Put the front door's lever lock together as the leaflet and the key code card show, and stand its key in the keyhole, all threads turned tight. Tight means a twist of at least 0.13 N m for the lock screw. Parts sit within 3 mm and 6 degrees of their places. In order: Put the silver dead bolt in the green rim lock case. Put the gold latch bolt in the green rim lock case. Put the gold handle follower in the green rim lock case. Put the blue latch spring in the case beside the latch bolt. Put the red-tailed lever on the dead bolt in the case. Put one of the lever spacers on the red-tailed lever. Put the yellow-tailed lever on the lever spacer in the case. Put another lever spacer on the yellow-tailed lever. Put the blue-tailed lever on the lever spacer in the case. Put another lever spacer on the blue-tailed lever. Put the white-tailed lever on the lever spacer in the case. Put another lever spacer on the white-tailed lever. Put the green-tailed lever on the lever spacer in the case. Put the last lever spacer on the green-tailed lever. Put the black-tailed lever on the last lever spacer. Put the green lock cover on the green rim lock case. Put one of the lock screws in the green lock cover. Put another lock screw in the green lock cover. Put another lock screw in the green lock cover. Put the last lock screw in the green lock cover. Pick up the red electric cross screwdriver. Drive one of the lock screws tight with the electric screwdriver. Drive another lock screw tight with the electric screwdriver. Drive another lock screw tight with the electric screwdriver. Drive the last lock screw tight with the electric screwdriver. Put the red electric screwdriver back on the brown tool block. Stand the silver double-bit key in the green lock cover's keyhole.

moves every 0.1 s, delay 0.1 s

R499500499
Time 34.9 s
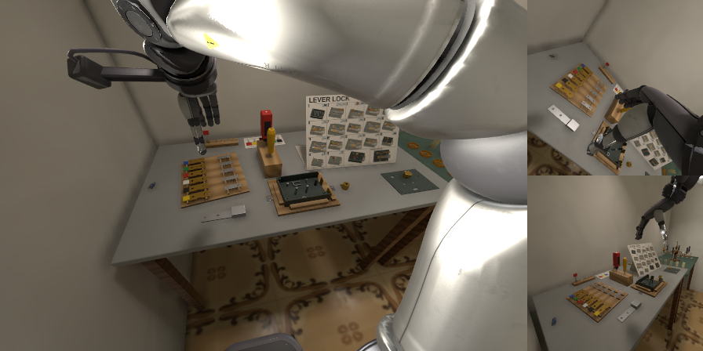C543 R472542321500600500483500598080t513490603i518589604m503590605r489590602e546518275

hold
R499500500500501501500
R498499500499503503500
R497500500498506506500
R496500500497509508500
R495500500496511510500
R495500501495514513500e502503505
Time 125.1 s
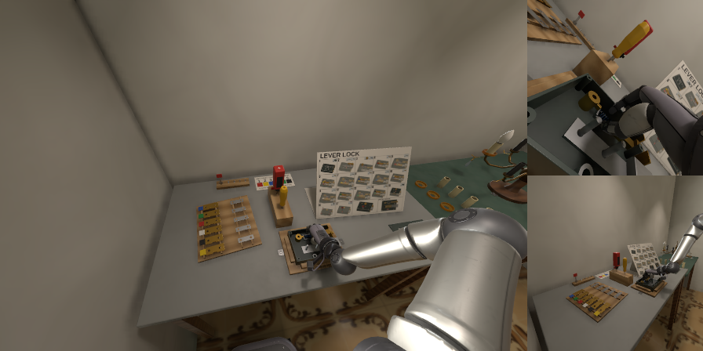C543 R544665336489593536482463591010t513524605i513554606m506538557r492534552e590569285

R499494499i500500499m500500502
R499489500
R499485500m500499502
R499482500
R499480499
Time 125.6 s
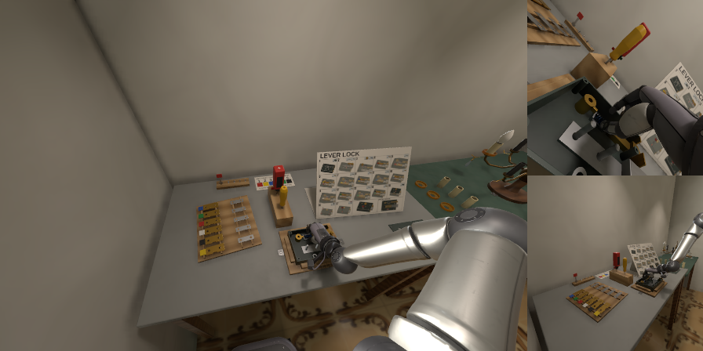C543 R544662336489593536482463591009t512524605i513554605m505537562r492534555e590567283

R487479499499500499500e499483497
R471478498498500499500e486483510
R451482498497499498500
R436490497495499498500
R427498497494498497500
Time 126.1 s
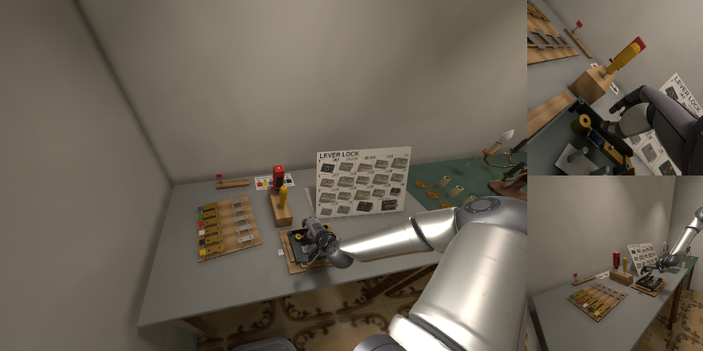C543 R536653336490593534482464592008t512524605i513554605m505536562r492534555e586560286

R424503497493498497500
R424505501492498497500
R425505507492498497500e433501528
R425505514491498497500e434502521
R426504518491498498500
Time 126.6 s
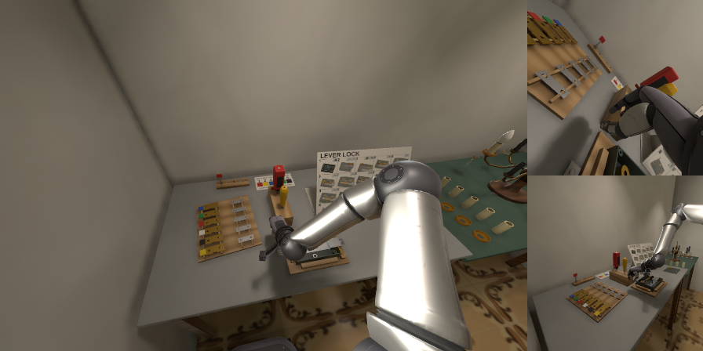C543 R508654336493597525478474594008t512524605i513554605m505536562r492534555e559558303

R426503520491498498500
R426502521492498498500
R426502521492498497500
R427503521492498498500e438515495
R427505520493498498500e441524492
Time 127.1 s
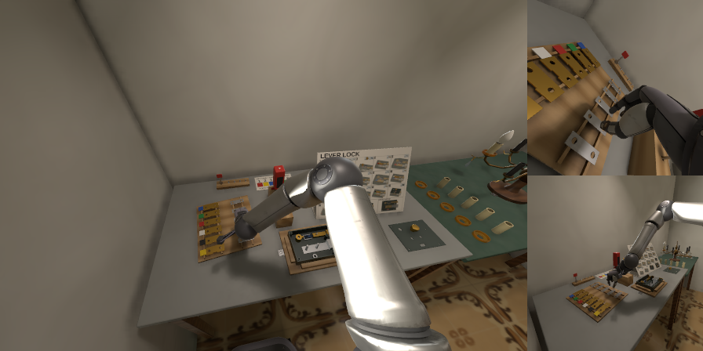C543 R473657345498599511474489596008t512524605i513554605m505536562r492534555e530559307

R427507520494498499500e446535490
R435511518495499499500e452543488
R446515515496499499500
R466513510
R484508505499500500500
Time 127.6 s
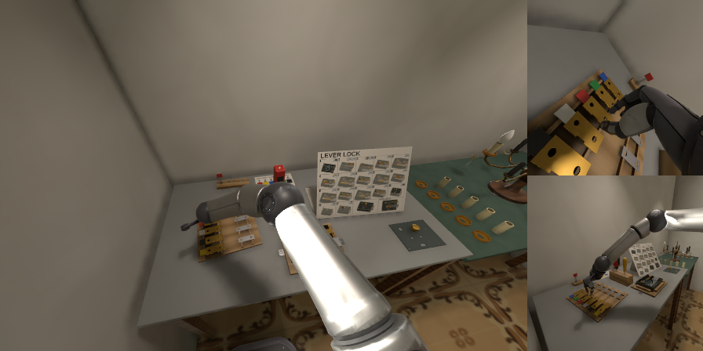C543 R446659352500600501472499596008t512524605i513554605m505536562r492534555e507574302

hold
hold
hold
hold
hold
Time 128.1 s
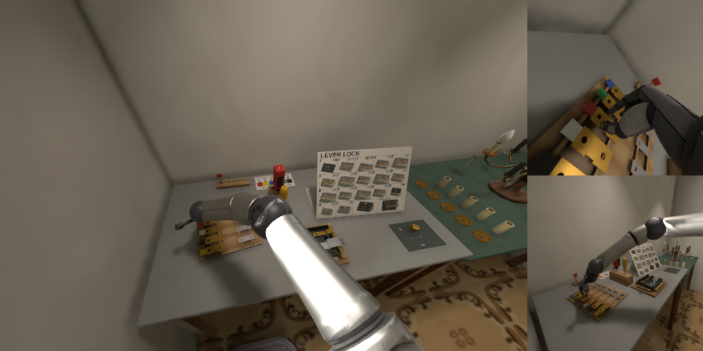C543 R439662354500600500471500596008t512524605i513554605m505536562r492534555e503579301

hold
R501499500
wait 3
R500503499t500496499i500504500
R500507499
R500509498t500497500
R500508499
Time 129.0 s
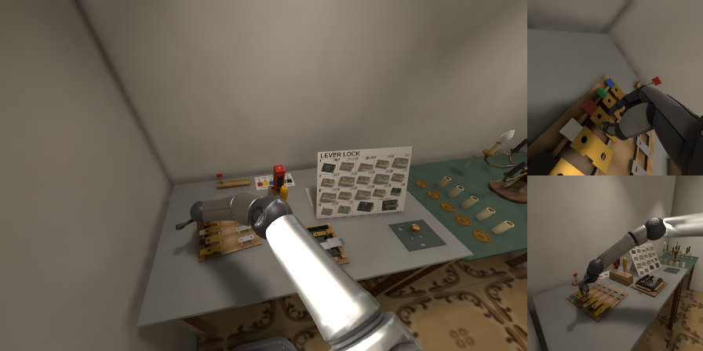C543 R440663355500600500471500596011t512523604i513556605m505536562r492534555e503580301

R500507499
R500504499
R500502499
hold
hold
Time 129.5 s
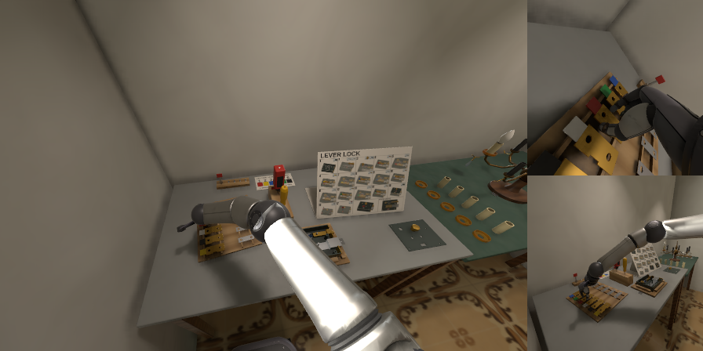C543 R440666354500600500471500596014t512521605i513558605m505536562r492534555e503583300

hold
hold
hold
R499500498
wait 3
Rt500506500i500501500
hold
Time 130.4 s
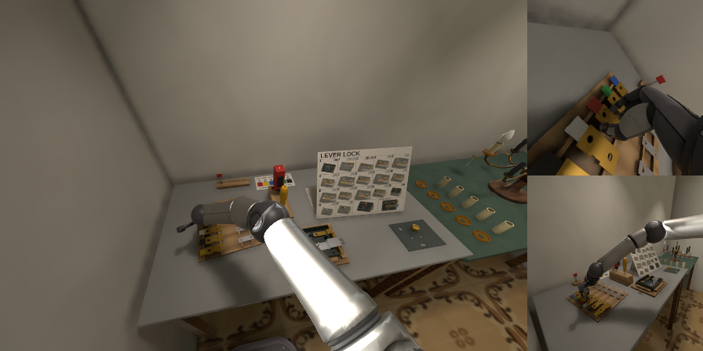C543 R439666354500600500471500596014t512521605i513558605m505536562r492534555e502583300

Rt500503500i500499500
Rt501504499i501493499m500500499r500500499
Rt501505498i501491498m500500497r500500498
Rt501507498i501492499
Rt501507498i501494499m500500497r500500497
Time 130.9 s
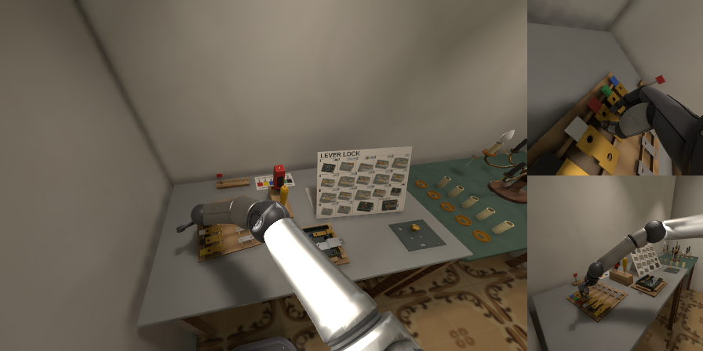C543 R439666354500600500471500596007t513526604i513555605m506536560r492534554e502583300

Rt501507498i501493498m500500497
Rt501508498r500500498
R499498499m500500497r500500498
R499496499r500500498
R500492499
R503487499m500500498r500501498
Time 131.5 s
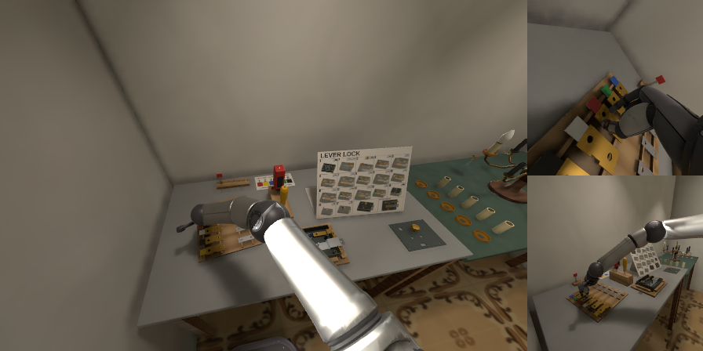C543 R439666354500600500471500596007t513527604i513555605m506537556r492534550e502582300

R516480495
R532477490
R551478485500501501500m500501499r500501499
R564483481500502501500
R571489478e552460509
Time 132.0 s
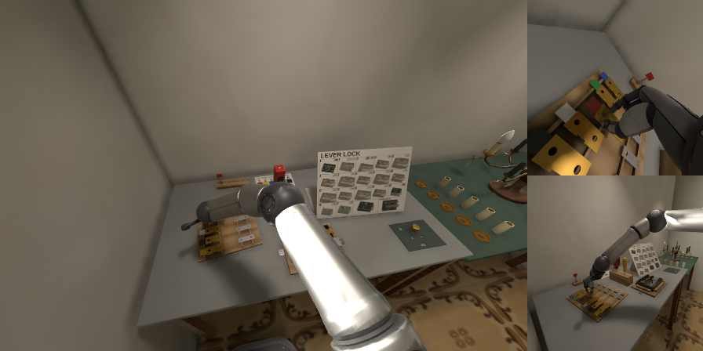C543 R449659352500600500472500596007t513527604i513555605m506537554r492535548e510569303

R573492477499503501500e558469507
R574494477499503501500m500500499r500501499e562477504
R573494478499503501500
R573494478499503501500
R573494478499503501500
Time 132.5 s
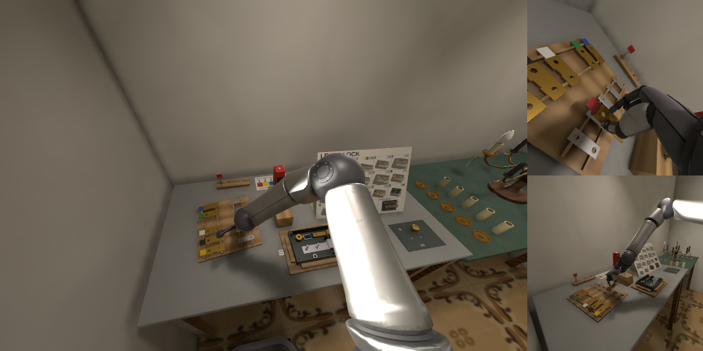C543 R480656343498600500475500597007t513527604i513555605m506537553r492536547e535556306

R573494478500503501500
R573494478500503501500e570494477
R572495477e571497470
R572496477499502500500e570498462
R571497478499502500500e564499456
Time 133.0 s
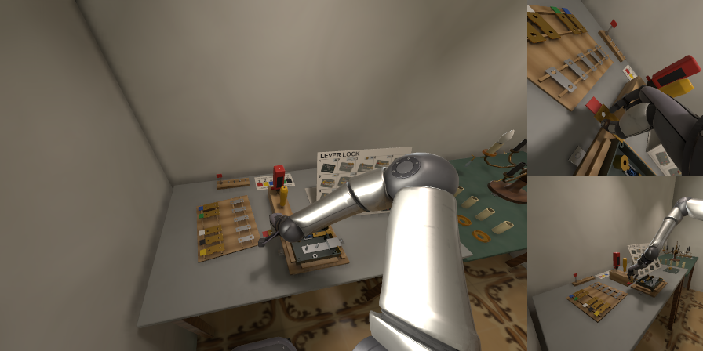C543 R512653333496600500480499598007t513527604i513555605m506537552r492536547e565552298

R568500478499502501500
R556507481
R541512485
R523511492500501499500
R510506497500501499500
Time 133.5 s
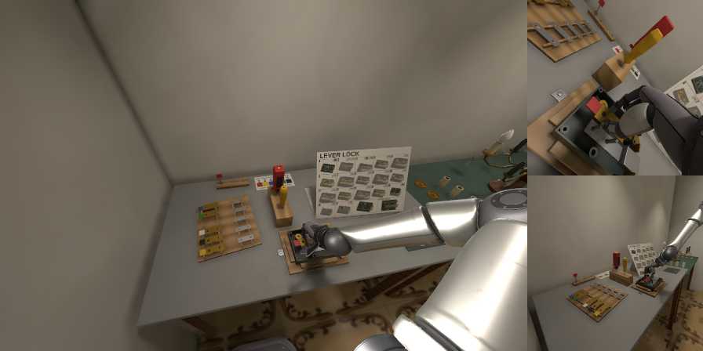C543 R539655325494600499482500598007t513527604i513555605m506537552r492536547e589554280

hold
hold
hold
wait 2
R499499501
hold
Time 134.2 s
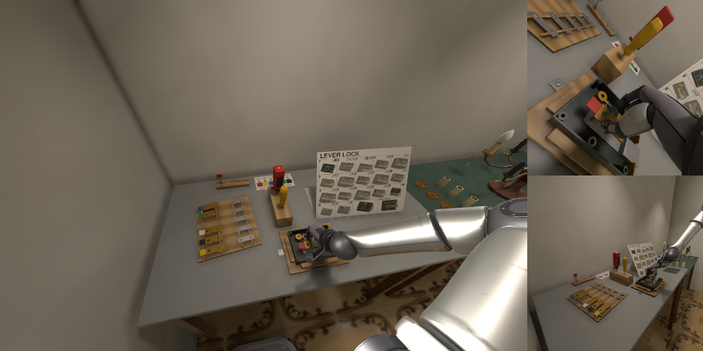C543 R542656324495600499482500598007t513527604i513555605m506537552r492536547e590555278

hold
R499499500
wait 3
R499501499499501498500
R499503499
R499505499
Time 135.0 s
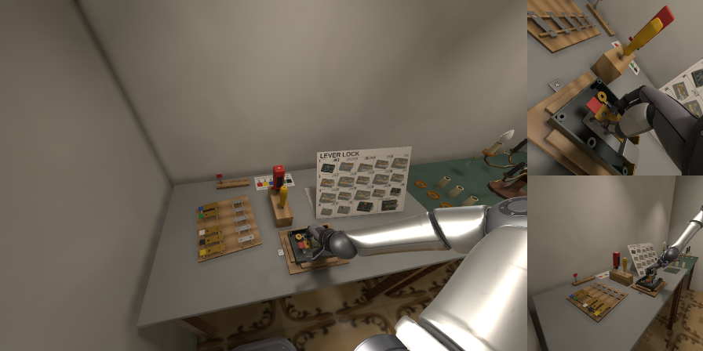C543 R542656325496600499483500599007t513527604i513555605m506537552r492536547e590554279

R499506500
R499506500
R499506500
R499506500
R499506500
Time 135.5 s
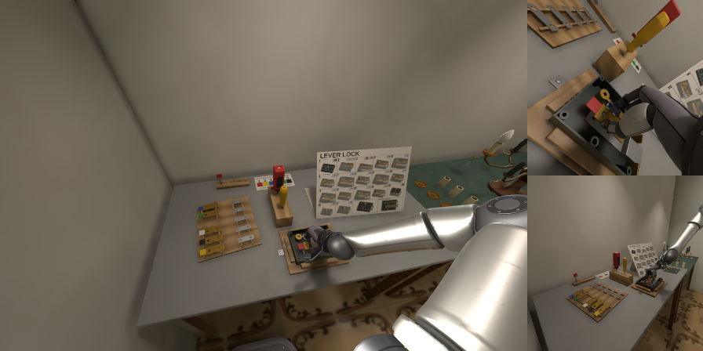C543 R542659324497600498483501599007t513527604i513555605m506537552r492536547e589556281

R499506499
R499507499
R499507500
R499506500
R499506499
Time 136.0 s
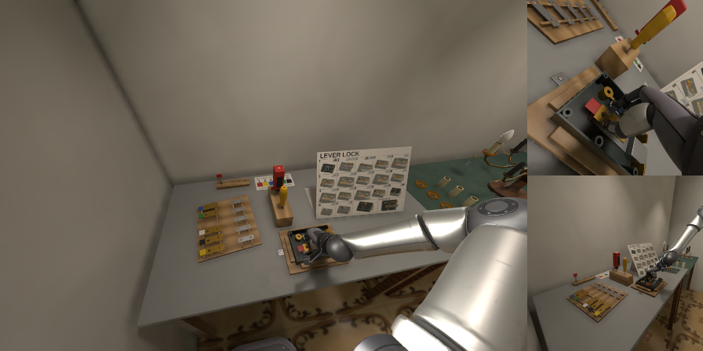C543 R542662324497600498483501599007t513527604i513555605m506537552r492536547e590559282

R499506499
R500506499
R500506500
hold
R499502500
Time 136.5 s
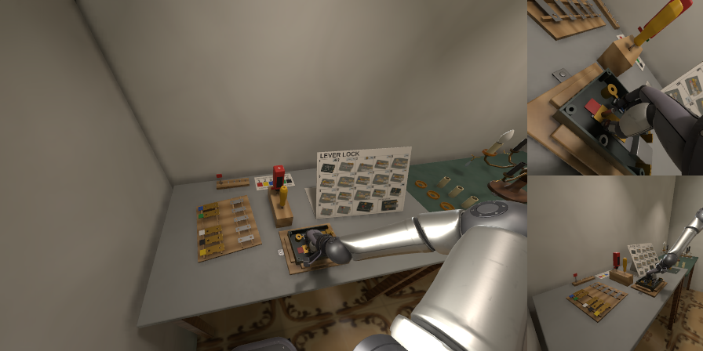C543 R542665324497600498483501599007t513527604i513555605m506537552r492536547e590562283

hold
hold
R499499499
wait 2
Rt500504499i500496499m500500503r500499502
Rt500498500i499500500m500499507r500498505
Rt499494501i499503501r500499506
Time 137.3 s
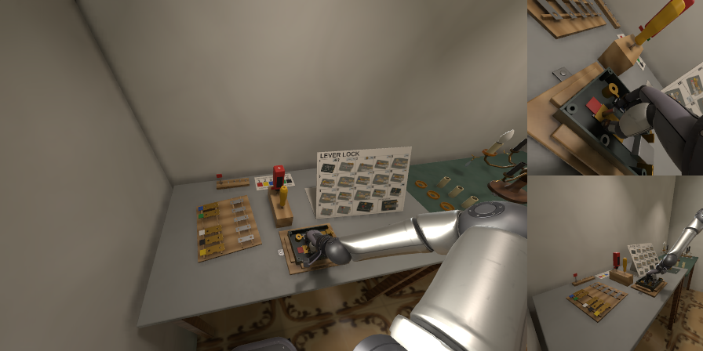C543 R542666324497600498483501599007t513526604i513555605m506537553r492536547e590562283

Rt500493501i500504501r500499505
Rt500495500r500499504
Ri500501500m500500502r500499503
hold
R499499500m500500503
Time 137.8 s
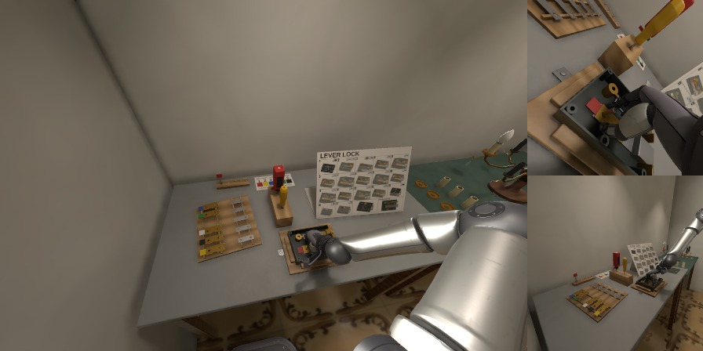C543 R542666324497600498483501599014t513520605i513559605m506536559r492534554e590562283

R499495500
R499491500
R499486500e502488494
R499483499e501486493
R499479499e499482492
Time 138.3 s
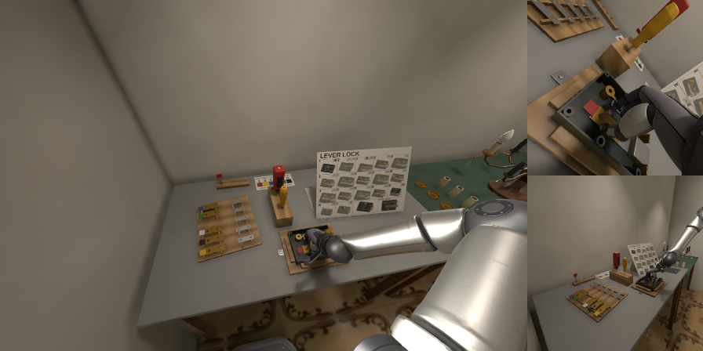C543 R542663324497600498483501599014t513520604i513559605m506536562r492534555e590560282

R496477500e495480495
R484477503e488479504
R468480505500499499500e478482516
R451488509500498499500e465490531
R438497510500496499500e454498540
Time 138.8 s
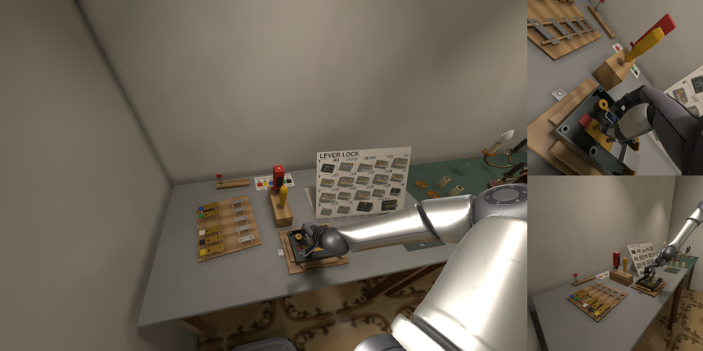C543 R536653326497600499483501599014t513520604i513559605m506536562r492534555e586552282

R431503511500496499500e446504543
R429506511501495499500e442508540
R429507511501495499500e440508534
R429508511501495500500e438510528
R430509511501496500500e438511522
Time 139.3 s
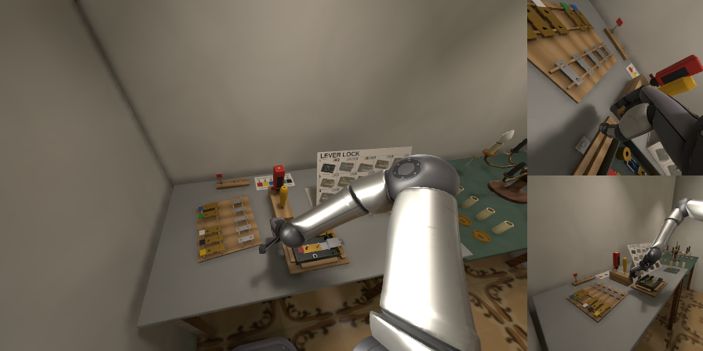C543 R507655331500600499476501597014t513520604i513559605m506536562r492534555e563553299

R433511510501496500500e441515517
R444516507e450520513
R458520505500498500500e463522509
R477515502
R490507501
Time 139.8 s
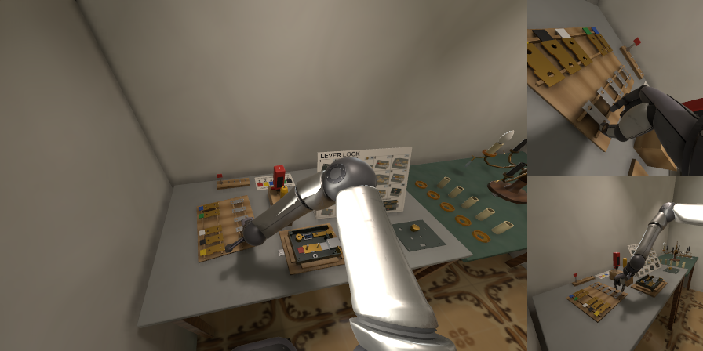C543 R484661335500600499472501596014t513520604i513559605m506536562r492534555e539560307

hold
hold
hold
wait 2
R501500499
hold
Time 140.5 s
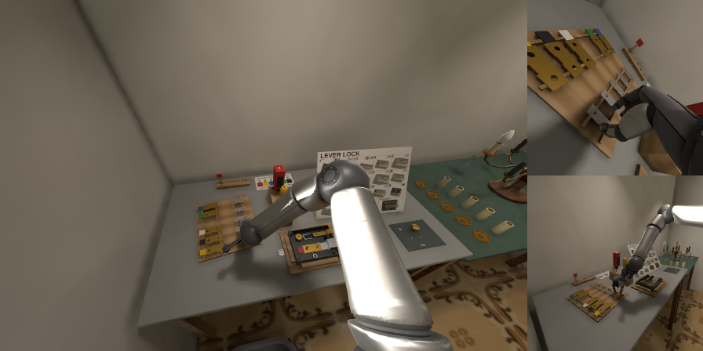C543 R481663335500600499472500596014t513520604i513559605m506536562r492534555e537561308

hold
hold
Ri500499500
R499503499501499500500t500504500i500495500
R499507499
R499510499
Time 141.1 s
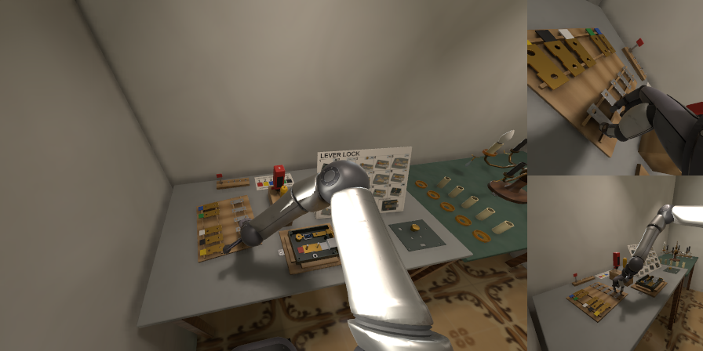C543 R481663335500600500472500596013t513521604i513558605m506536562r492534555e537562308

R500509500i500497499
R500507499t500506499i501493498m500500498r500500498
R499505499t500499500i500499500m499500500r500501500
R499502499t500503499i500496499m500500499r500500499
Rt500504499i500496499m500500498r500500498
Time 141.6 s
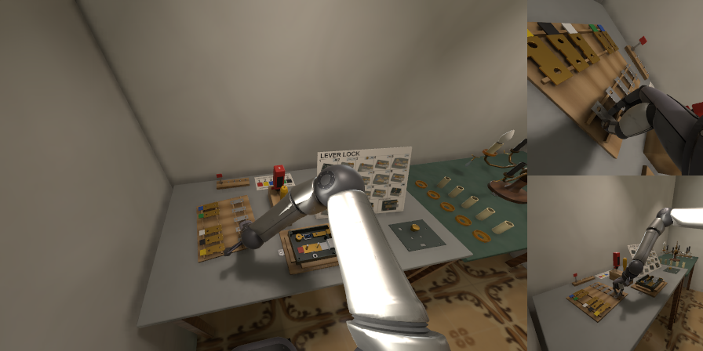C543 R481667335500600500471500596004t513527604i513550604m505536561r492534554e536565308

Rt500499500i499504501m500500501r500500501
Rt500498501i499506502
Ri499508502r500500502
Rt500501501i500500501
Rt500499501i501494500
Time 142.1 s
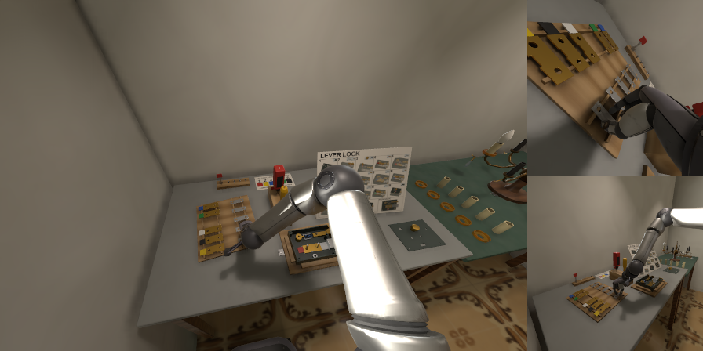C543 R481667335500600500471500596007t513526604i513554606m505536562r492534555e536565308

Rt500499500
Rt500502500i500497499
Rt501508498i501495498m500500499r500500499
Rt501511497i501494497m500500497r500500497
Rt501509498i501493498
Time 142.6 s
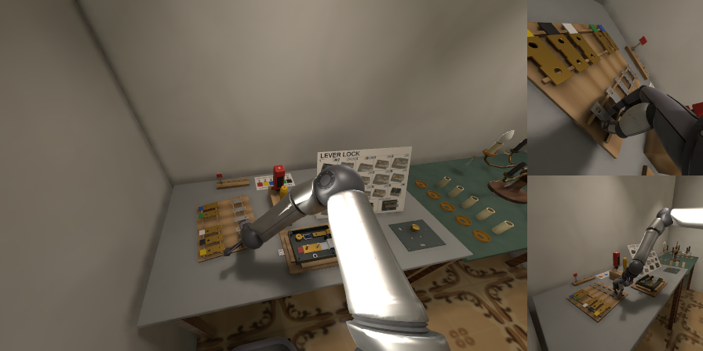C543 R481667335500600500471500596002t513527604i514549605m505536562r492534555e536565308

Ri501494498m500500497
Rt501507498i501493498m500500497r500500498
Rt501508497i501492497r500500498
Rm500500497r500500498
R500499500
R500496500m500500497r500500498
R500492499
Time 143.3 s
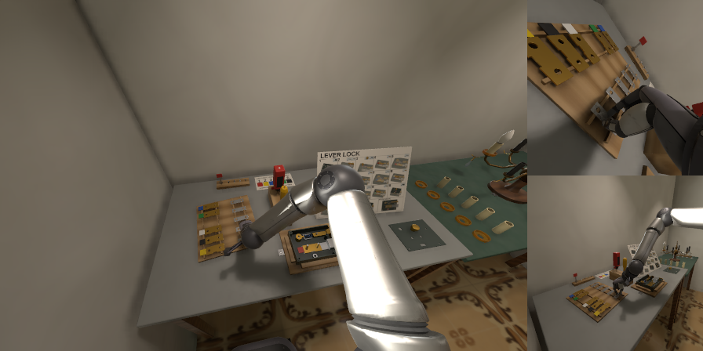C543 R481667335500600500471500596001t513529604i514548605m505537556r492534551e536565308

R502487499
R514481496m500501498r500501498
R531476494
R550476491e549476488
R563479489500501500500e561480483
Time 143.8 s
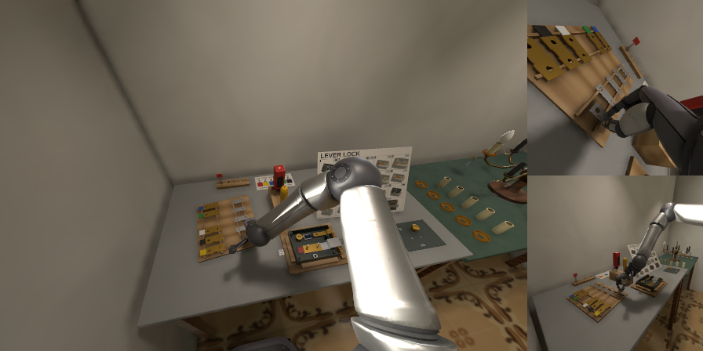C543 R488660334500600501471499596001t513529604i514548605m505538553r492535548e541559307

R569483487499502501500r500501499
R571486486499504503500
R571487485499506504500
R570489485499506504500
R570495487499506503500e562500450
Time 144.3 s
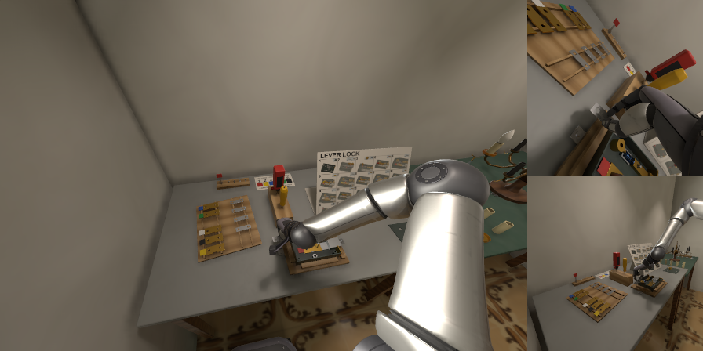C543 R519653329496600500476499597001t513529604i514548605m505538553r492536547e570552296

R568502489499505503500e553506450
R557509492499504502500e542511458
R543512494499503501500e528511470
R525510497e515508484
Re505503494
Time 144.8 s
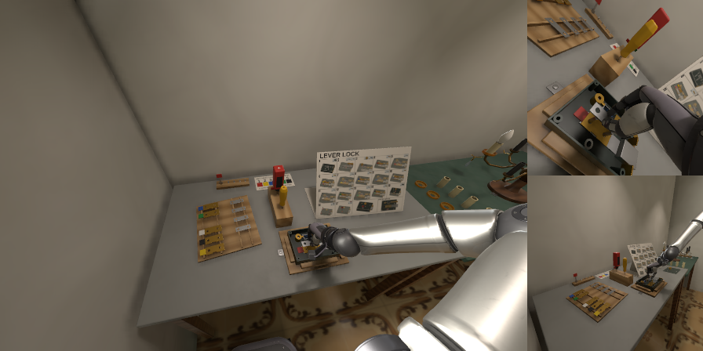C543 R544655325492600499482499598001t513529604i514548605m505538553r492536547e592555276

hold
R500500500
R500499500500500500500
hold
hold
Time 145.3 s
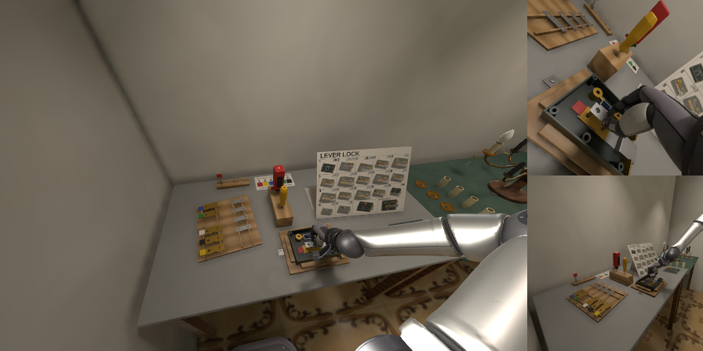C543 R546656325492600499483500598001t513529604i514548605m505538553r492536547e593555275

R499500499
R498501500
R498503501
R498505502
R499506501
R499507500
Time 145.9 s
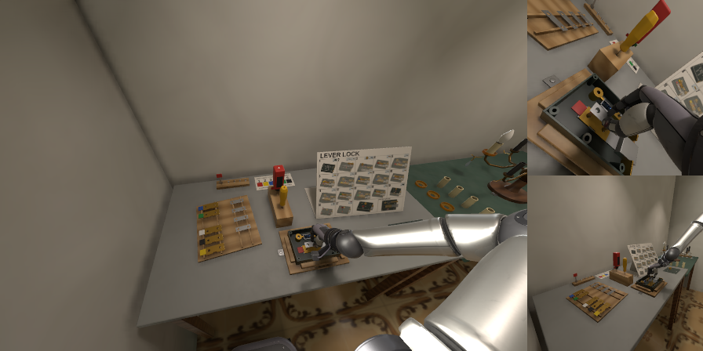C543 R545657325492600499483500598001t513529604i514548605m505538553r492536547e593556275

R499506500
R499506500
R499506500
R499506500
R499506500
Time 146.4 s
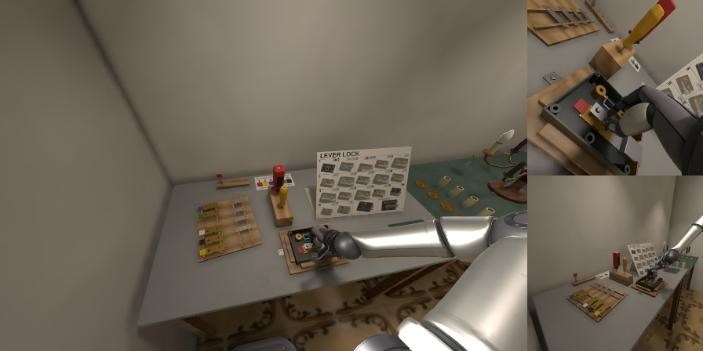C543 R545660326492600499483500598001t513529604i514548605m505538553r492536547e594559276

R499507499
R499507499
R499507499
R500506500
R499506500
